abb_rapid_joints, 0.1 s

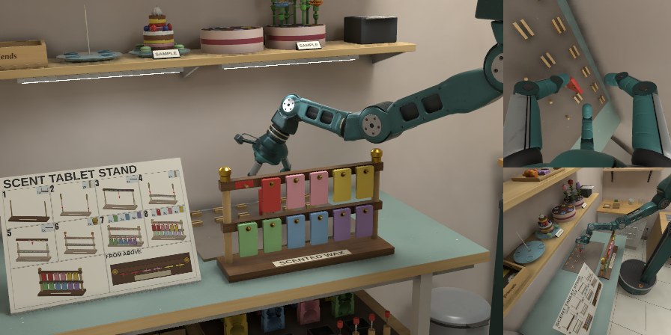R joints -35 57 42 21 -72 71, 662 391 146, 65 5 -76, 51 -77 38, 63, tips 0 -40 153, 34 20 153, -35 20 153. Torso joints 644. Base. Camera -1040 785 667, 94 -20 -28, -21 -98 -3
MoveAbsJ [-34.7,57.2,41.8,21.4,-72.0,71.0], vmax, fine, tool0;
g_MoveTo 63.5;
Set_thumb [0.0,-40.0,152.7];
Set_index [34.2,19.8,152.6];
Set_middle [-35.1,20.3,152.5];
Set_torso [643.5];
Set_base [0.0,0.0,0.0];

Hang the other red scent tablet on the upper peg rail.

MoveAbsJ [-32.3,59.5,30.5,26.7,-62.3,63.5], vmax, fine, tool0;
g_MoveTo 63.6;
Set_thumb [0.0,-39.5,152.7];
Set_index [33.8,19.7,152.3];
Set_middle [-35.8,20.4,152.4];
Set_base [0.1,0.0,0.0];
